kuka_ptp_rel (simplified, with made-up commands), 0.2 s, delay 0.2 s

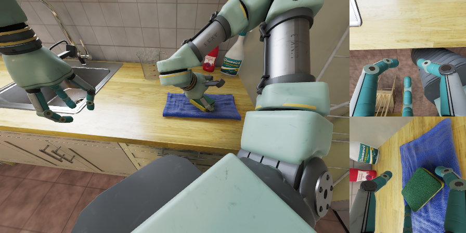R joints -41 141 41 138 -132 128 118, 355 -382 65, 8 -74 -67, -8 67 -74, 112, tips 0 -48 153, 63 36 146, -63 36 146. L joints 120 20 -89 98 -102 119 -64, 429 50 150, 0 0 -100, -21 -98 0, 47, tips 0 32 147, 27 -16 147, -27 -15 147. Torso joints 249. Camera 91 -45 372, 55 -37 -75, -56 -83 0

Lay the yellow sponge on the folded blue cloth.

R: PTP_REL {A1 4.03, A2 1.94, A3 2.42, A4 -2.78, A5 3.32, A6 2.76, A7 -5.40}
R: GRIP(121.9)
R: SET_thumb({thumb_x 0.0, thumb_y -5.7, thumb_z -0.4})
L: PTP_REL {A1 -0.01, A2 -0.05, A3 -0.04, A4 -0.10, A5 -0.01, A6 0.01, A7 -0.07}
L: GRIP(128.5)
L: SET_thumb({thumb_x 0.0, thumb_y 16.1, thumb_z 0.2})
L: SET_index({index_x 14.6, index_y -8.6, index_z -0.1})
L: SET_middle({middle_x -14.6, middle_y -8.6, middle_z -0.1})
